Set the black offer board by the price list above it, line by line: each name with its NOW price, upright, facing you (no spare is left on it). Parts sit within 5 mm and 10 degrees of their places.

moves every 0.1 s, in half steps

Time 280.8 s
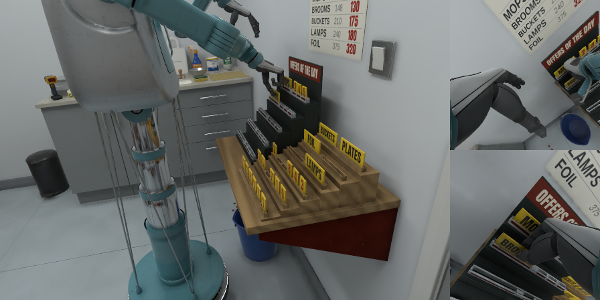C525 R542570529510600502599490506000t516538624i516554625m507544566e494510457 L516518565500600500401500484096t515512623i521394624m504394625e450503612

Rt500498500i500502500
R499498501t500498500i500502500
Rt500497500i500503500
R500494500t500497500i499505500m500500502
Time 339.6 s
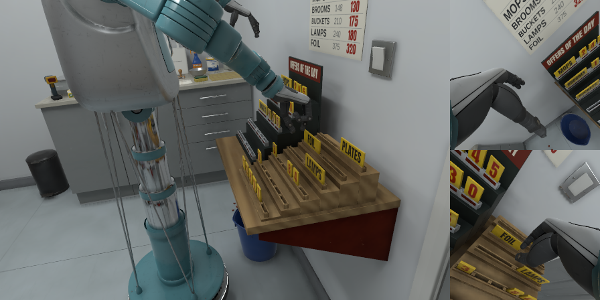C525 R546576443510600501599490506005t515533625i515561626m506544574e484497386 L516518565500600500401500484096t515512623i521394624m504394625e450502612

R524518397
R522522401501500501500
R519530413
R517538428
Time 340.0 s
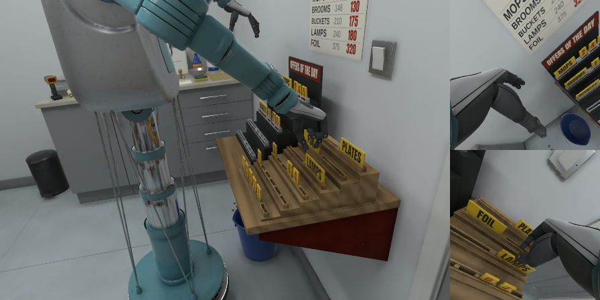C525 R550581423509600501599491506005t515533625i515561626m506544574e478494379 L516518565500600500401500484096t515512623i521394624m504394625e450502612

R510546455e500514506
R503550480e505522514
R502542496e507522516
R500528500
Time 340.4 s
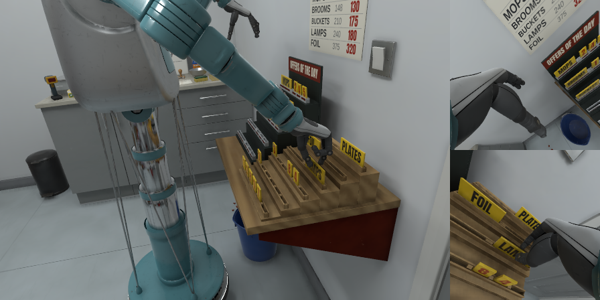C525 R551591419509600502599491506005t515533625i515561626m506544574e479498381 L516518566500600500401500484096t515512623i521394624m504394625e450503612

R500514500
R500506500
hold
R501500501499500501500
